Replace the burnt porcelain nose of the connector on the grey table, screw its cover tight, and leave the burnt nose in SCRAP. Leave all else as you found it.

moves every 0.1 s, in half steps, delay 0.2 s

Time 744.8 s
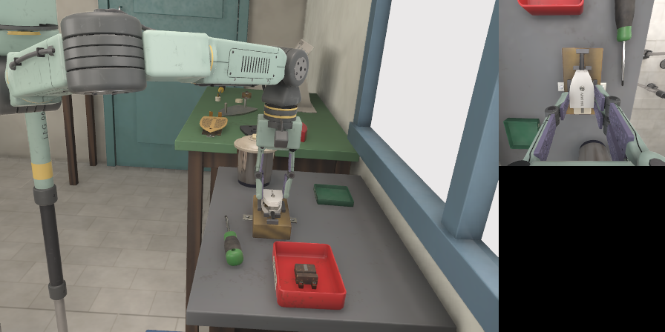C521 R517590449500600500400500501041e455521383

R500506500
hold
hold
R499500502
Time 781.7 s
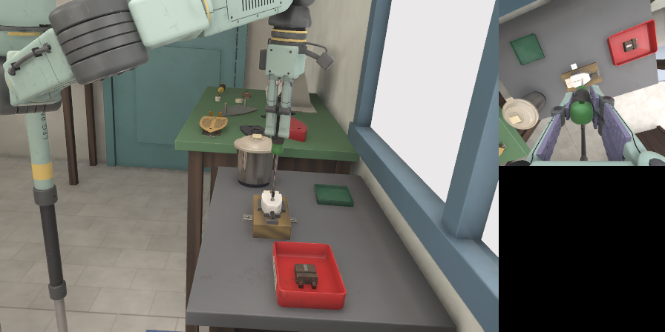C521 R517555445500600500486500401028e454517384

R497500501500382500500e496490500
R499502502500384500500
R498498499500384500500e500502500
R498500499500382500500e496498498
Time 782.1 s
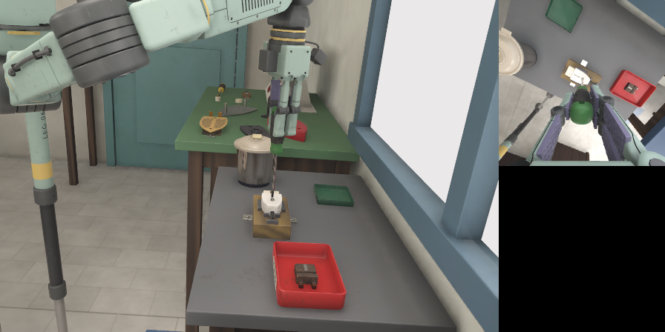C521 R516555445500600500556500417028e454517383

R499500497500384500500
R498500499500382500500e496494498
R498500499500382500500e496496498
R499498497500384500500e499504497
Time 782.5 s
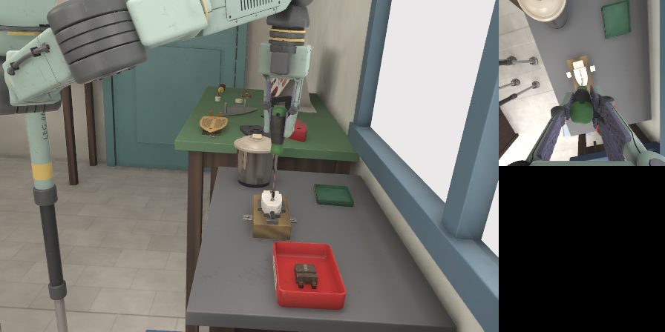C521 R516555445500600500600500494028e454517383

R499500497500384500500e498500499
R501500498500396500500
R501500498500410500500
R501500498500444500500
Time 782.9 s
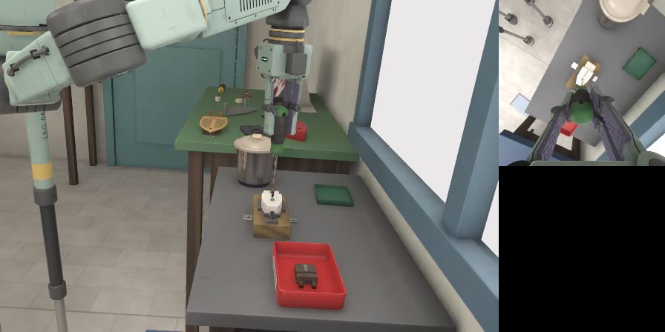C521 R516555444500600500579500561028e453517383

hold
hold
R499500502500500500500
hold
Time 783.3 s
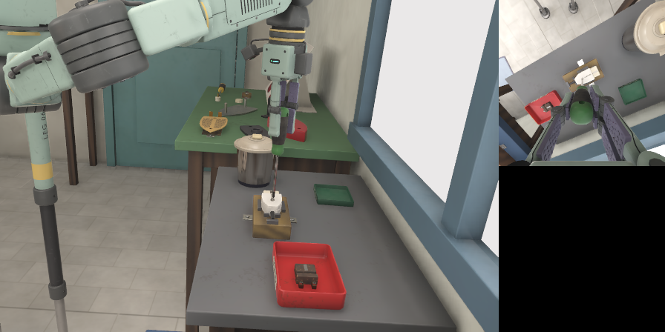C521 R516555444500600500547500588028e454519383

R498502499
R498504499
R498508499
R500510500
hold
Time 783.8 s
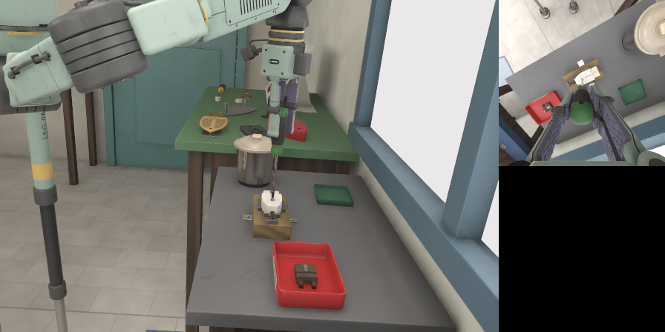C521 R516556444500600500547500588028e454519382

hold
R500502500500534500500
R499502502500570500500
R501502503500598500500
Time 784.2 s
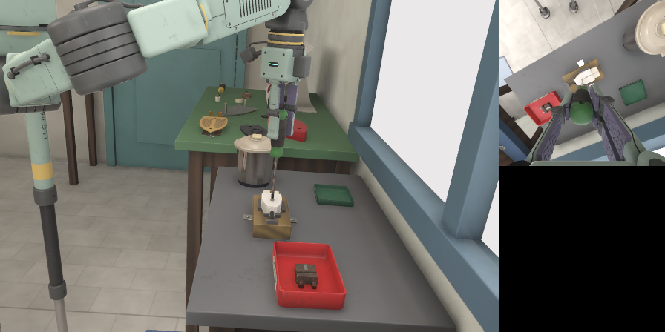C521 R516557444500600500547500588028e454519382

R501502503500610500500
R502502501500618500500e486460506
R502502501500618500500
R502502501500620500500
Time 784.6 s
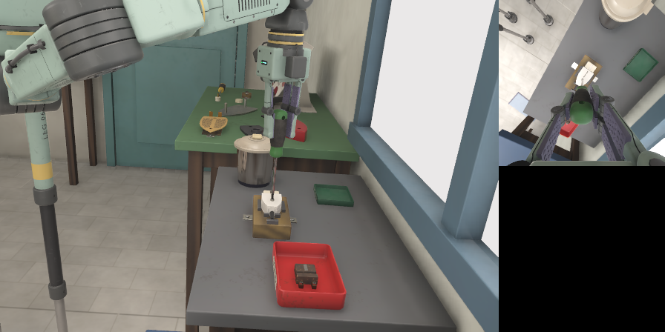C521 R516557444500600500593500536028e452512383

R502502501500620500500e496490503
R502502501500620500500
R502502501500616500500e504502502
R502502501500618500500e502500501
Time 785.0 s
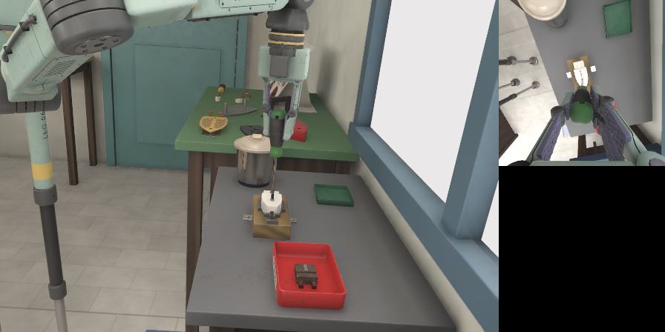C521 R516557445500600500589500455028e450508384

R502502501500618500500e507512499
R503502499500618500500
R503502499500616500500e502500501
R503502499500620500500e502502501
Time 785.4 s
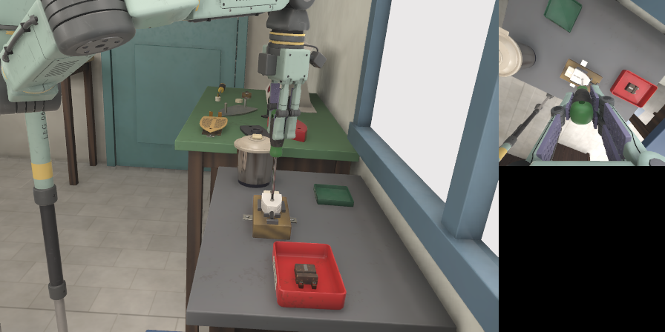C521 R517557445500600500527500404028e450508384

R503502499500620500500e505510498
R501502498500618500500e500502500
R501502498500620500500e496498498
R501502498500618500500e498500499
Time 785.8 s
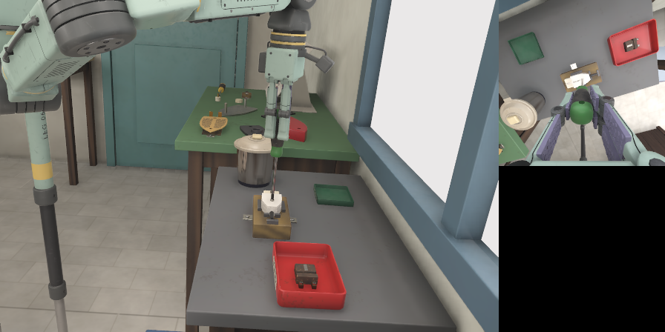C521 R517557444500600500457500410028e451509384

R501502498500620500500e498498499
R500502500500618500500e501506498
R498502499500616500500
R498502499500606500500e490482502
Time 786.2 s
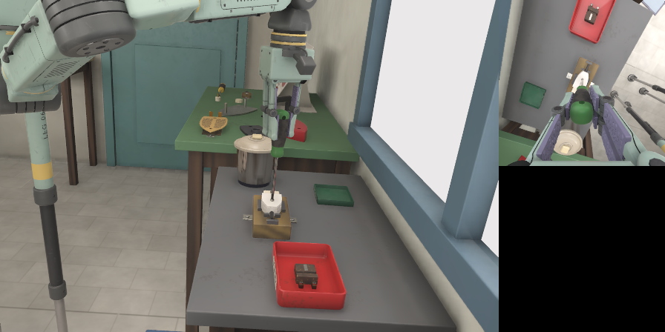C521 R517557444500600500402500482028e450508384

R498502499500588500500
R500496500500552500500
R500492500500510500500
R500492500500464500500
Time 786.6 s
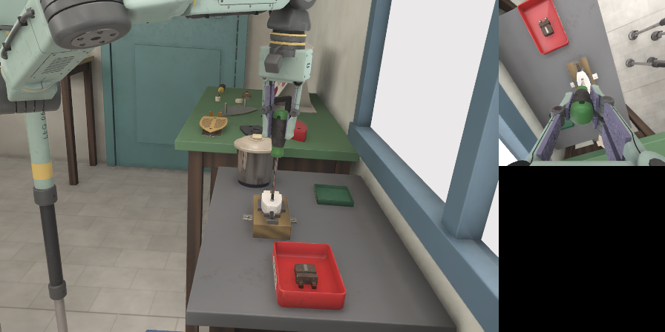C521 R517557444500600500413500548028e449504385

R502494501500430500500
R502498501500404500500
R502500501500390500500
R501500503500384500500
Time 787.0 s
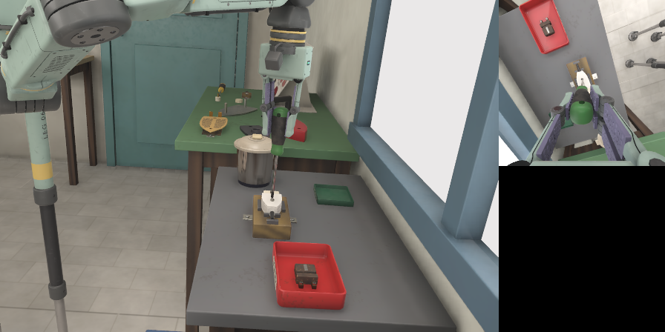C521 R517555444500600500404500529028e449506385

R501500503500384500500
R501500503500382500500
R499500502500384500500
R499500502500382500500
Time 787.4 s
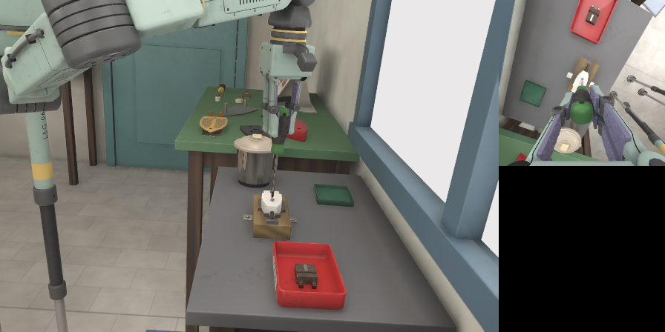C521 R517555444500600500418500443028e453514384

R498500504500382500500e500502500
R499500502500384500500
R497498501500382500500e496490500
R497500501500382500500e496496498
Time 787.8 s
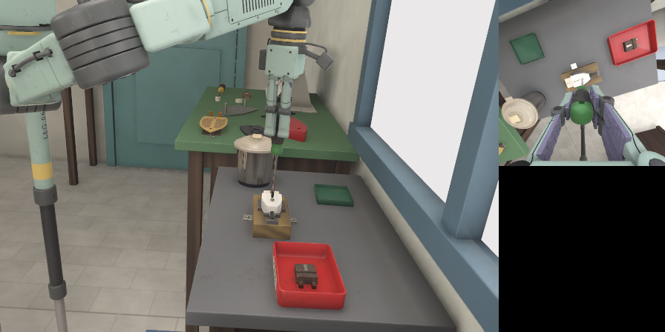C521 R517555445500600500486500401028e454517384

R497500501500384500500
R497500501500382500500e498500499
R498502499500384500500e498498499
R498500499500384500500e499502497
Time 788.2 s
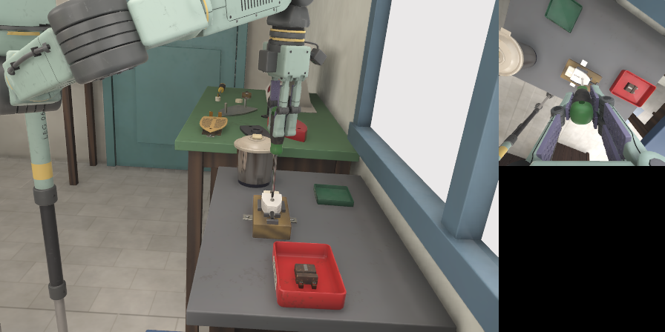C521 R516555445500600500563500423028e454517383

R498500499500382500500e497500496
R499500497500384500500
R499498497500380500500e494492499
R499500497500380500500
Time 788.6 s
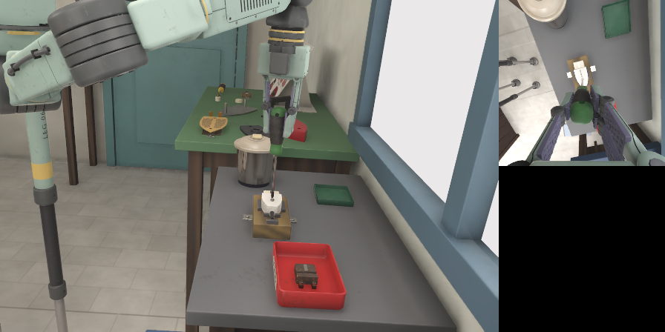C521 R516555445500600500600500493028e454517383

R501498498500386500500e500502500
R501500498500394500500e498496499
R501500498500410500500
R499500497500446500500
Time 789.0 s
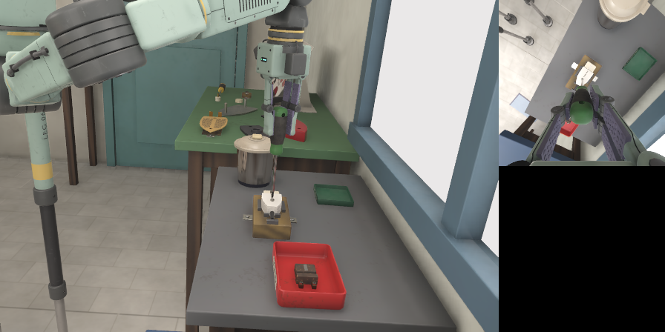C521 R516555444500600500579500561028e454517383

R500502500500478500500e500500500
hold
R500498500
R500500500500500500500
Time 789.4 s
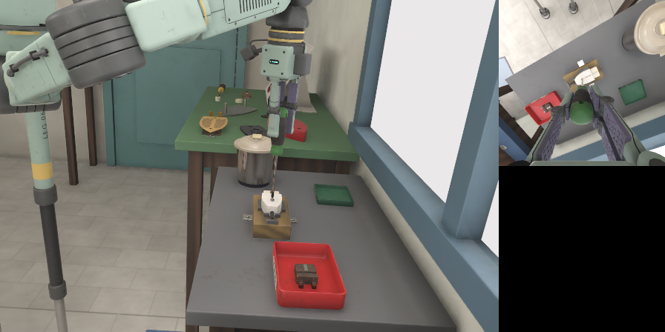C521 R516555444500600500547500588028e453517383

R500502500
R500506500
R500508500
R500508500
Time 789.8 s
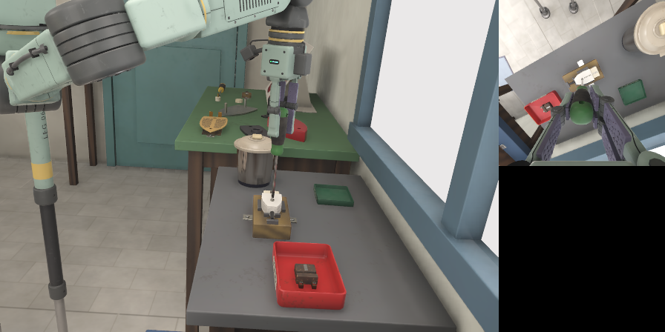C521 R516556444500600500547500588028e453517383

R500506500
hold
hold
R500502500500534500500
R499502502500570500500
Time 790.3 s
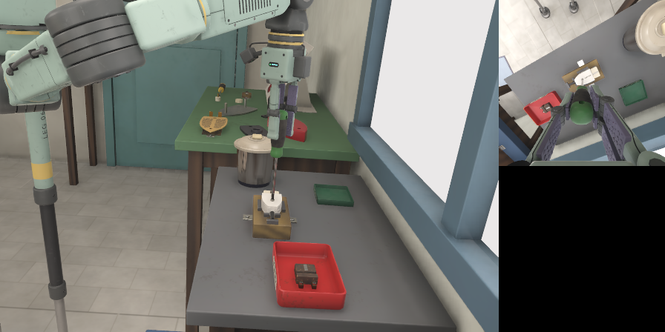C521 R516557444500600500547500588028e453517383

R501502503500600500500
R501502503500610500500
R501504503500618500500
R501502503500618500500
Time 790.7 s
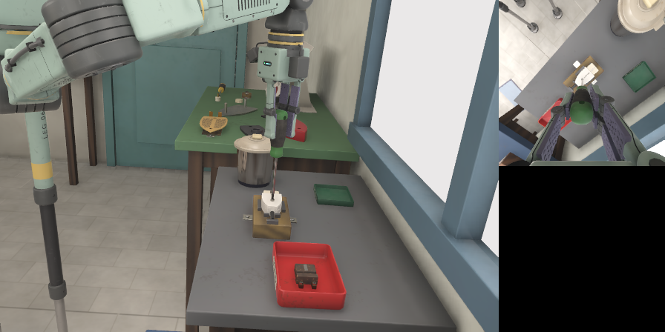C521 R516557444500600500584500555028e452512383

R501502503500618500500e496490503
R502504501500618500500
R502502501500618500500e503506499
R502502501500620500500
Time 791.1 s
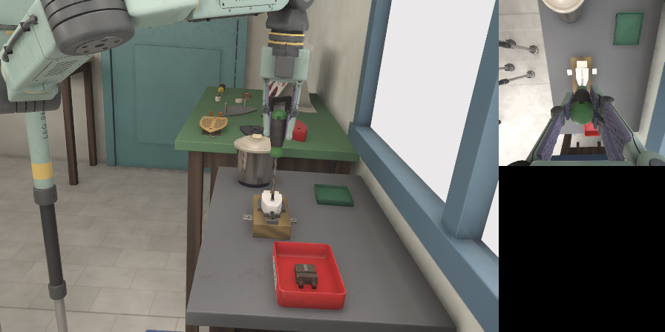C521 R516557445500600500597500475028e450508384

R502504501500618500500e505510498
R502504501500618500500e502502501
R503504499500620500500e503508499
R503502499502618501500e500500500
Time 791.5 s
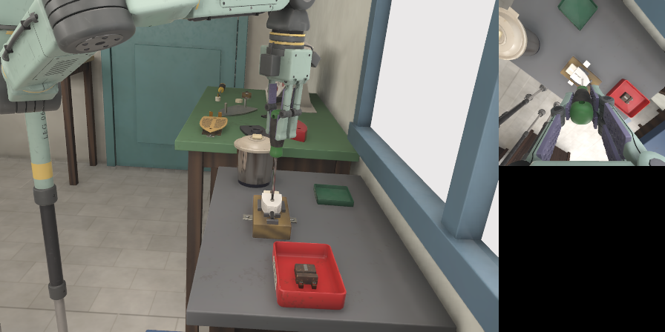C521 R516557445500600500556500417028e450508385

R503502499500618500500e503506499
R503504499500620500500e501504498
R503504499500618500500e497496501
R501502498500618500500e498498499
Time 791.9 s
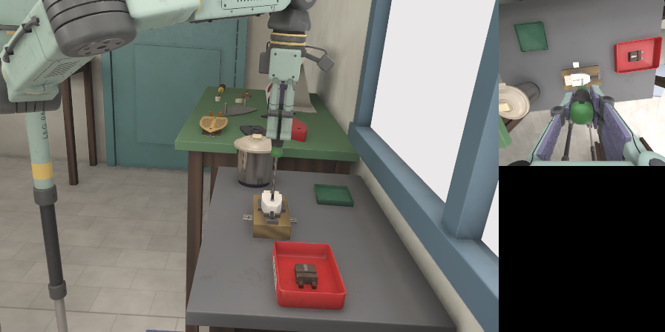C521 R517557445500600500476500403028e451509385

R501502498501620498500e497502496
R501504498501620498500e501510494
R501504498501618498500
R500504500501618498500
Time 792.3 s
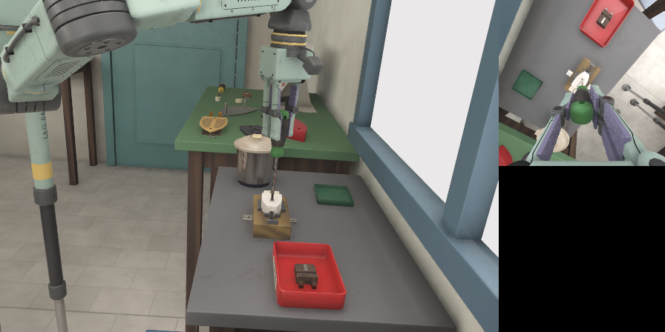C521 R517557444500600500408500461028e451509384

R500504500501610498500e486472506
R500504500501594498500e496502498
R500504500501560498500
Re503512495
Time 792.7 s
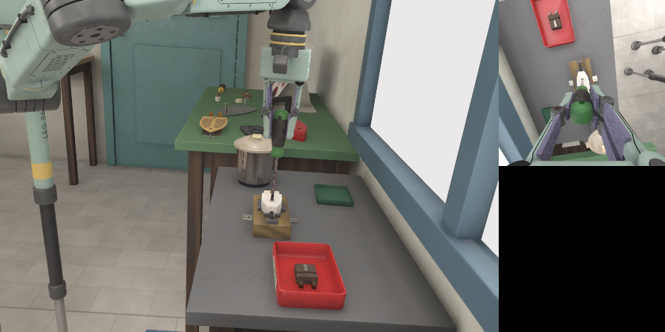C521 R517557444500600499407500537028e449505385

hold
hold
R503502499502490501500
R503500499502482501500
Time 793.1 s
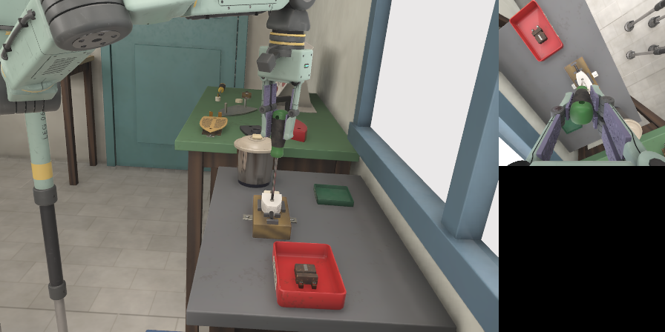C521 R517557444500600499415500552028e449507385

R502496501501484498500
R499492502501488498500
R499492502500468500500
R502496501500442500500
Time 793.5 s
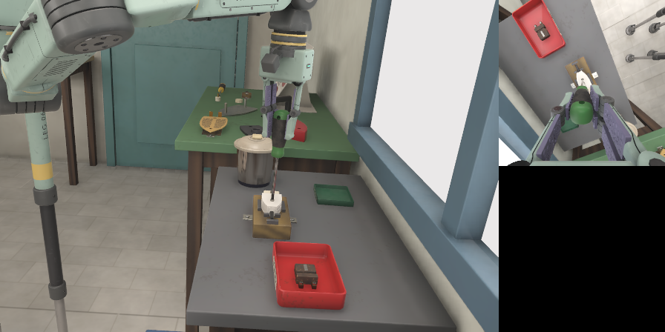C521 R517556444500600500410500544028e450507385

R502500501500422500500
R502498501500410500500
R501498503500404500500e515532496
R502500501500402500500
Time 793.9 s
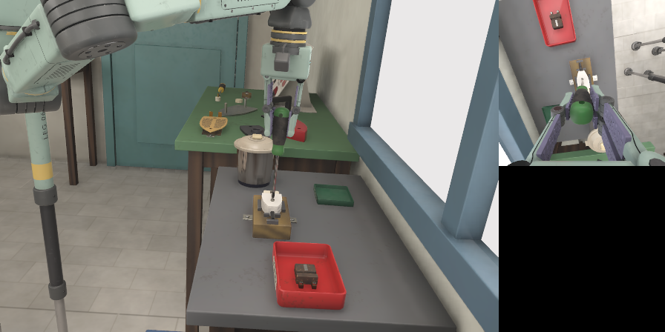C521 R517556444500600500400500503028e452511384

R499500502500402500500
R499500502500406500500
R499500502498414499500e500500500
R501502503500428500500e497492501
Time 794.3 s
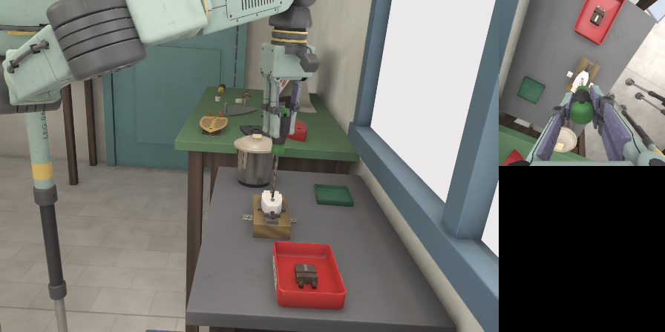C521 R517555444500600500421500439028e454517383

R500500500500454500500
R500500500
hold
R500498500500500500500
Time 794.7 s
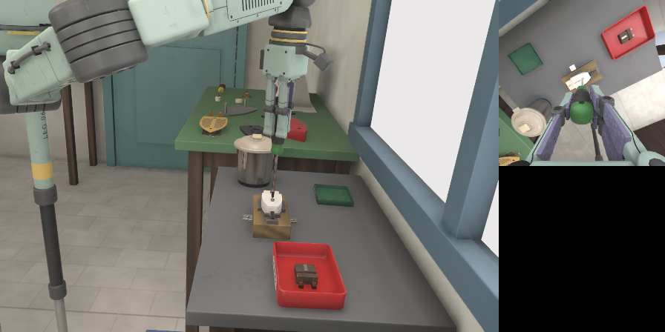C521 R517555445500600500452500412028e454516384

hold
R500500500
R500504500
R500506500
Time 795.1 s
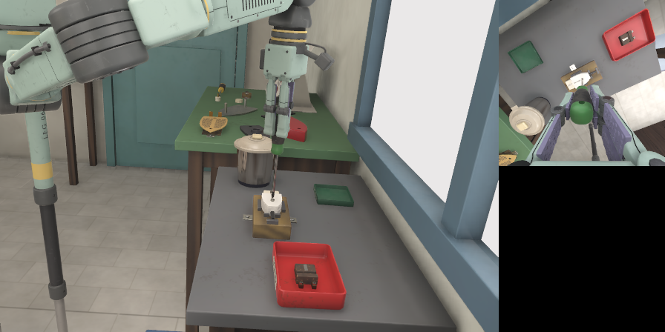C521 R517555445500600500453500412028e454516384

R500508500
R500508500
R500506500
hold
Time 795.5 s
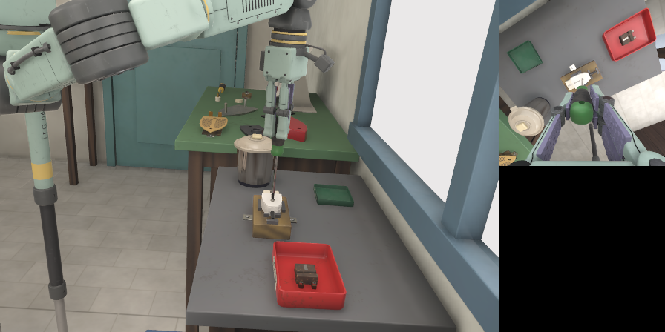C521 R517557445500600500453500412028e454517383

hold
R500502500500526500500
R501502498500554500500
R501502498501576498500
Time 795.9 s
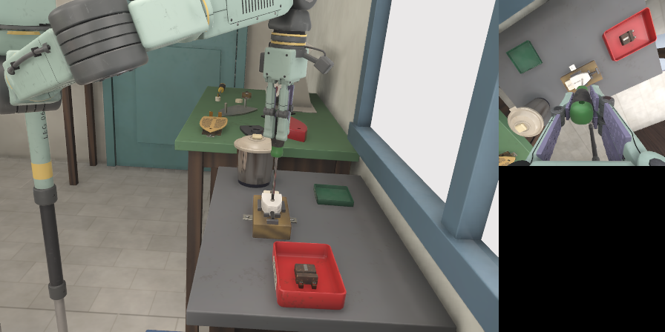C521 R517557445500600500449500414028e454516383

R501502498501588498500
R501502498501592498500
R503502499500594500500
R501504498500584500500
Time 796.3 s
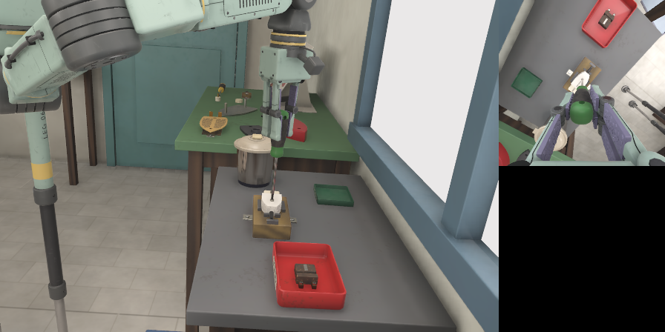C521 R517557444500600500411500455028e451511384

R500502500501572498500e490484502
R500502500501546498500
hold
hold
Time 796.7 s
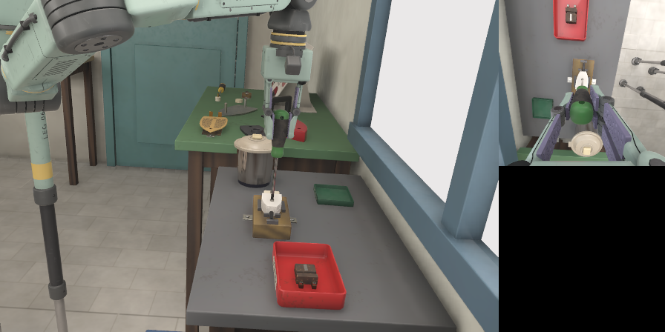C521 R517557444500600500400500500028e450507385

hold
R502502501501492498506
R502500501501480498500
R502492501501482498500
R500484500
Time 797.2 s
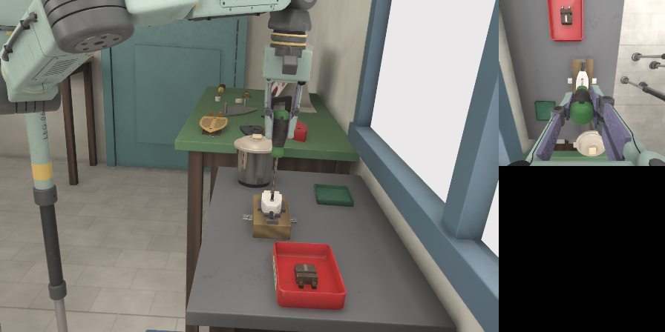C521 R517557444500600500400500500028e450507385

R498476499
R495478497502498501500
R481484493508498502500
R464496487513498502500
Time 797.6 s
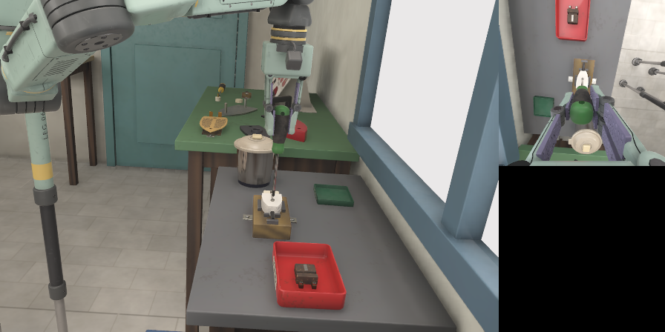C521 R517553444500600500400500492028e449507385

R445512480521498502500
R434528476530496503500
R428542473535496506500
R434552476535494506500
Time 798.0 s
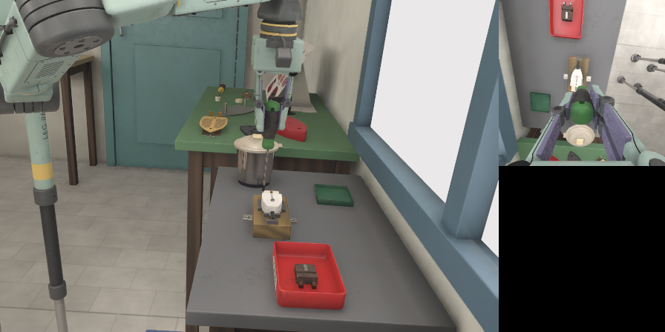C521 R509554441500599512400501490028e439513374

R448560483530494506500
R468562489522496504500e461580465
R487552496513498502500
R496540498
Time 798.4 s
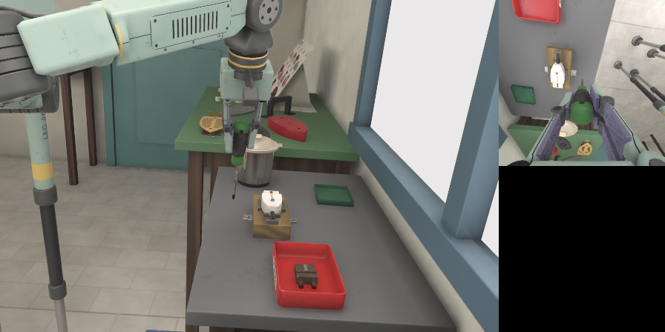C521 R496565437496594533401500487028e427529364

R501528489497500501500
R503524475494500499500
R507530454487500498500
R509544437479500497500
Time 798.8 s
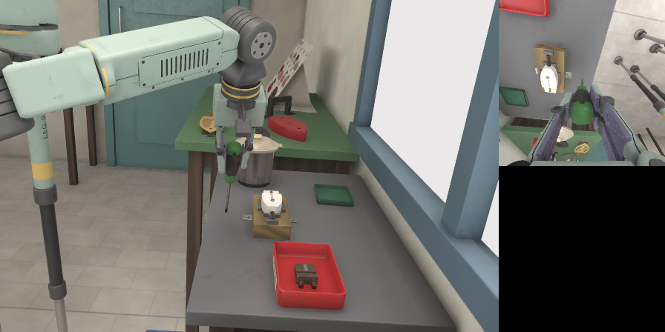C521 R496572435495593536401500486028e426533363

R511560432472500497500
R510570434470500497500
R508578444471500495500
R507582454471500495500
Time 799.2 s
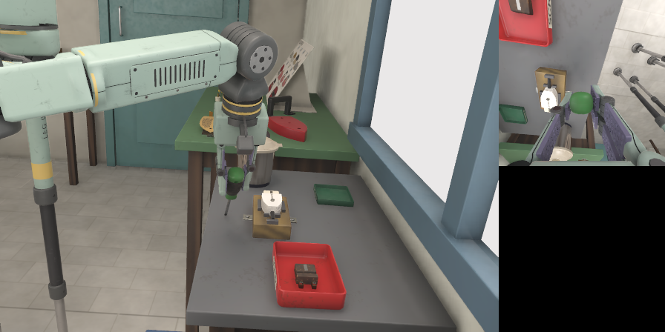C521 R497581423496597524401500486029e423533362

R505580467475500497500e510510503
R503568479479500497500e512510504
R502552487484500496500e512508504
R501530494487500498500e510502503
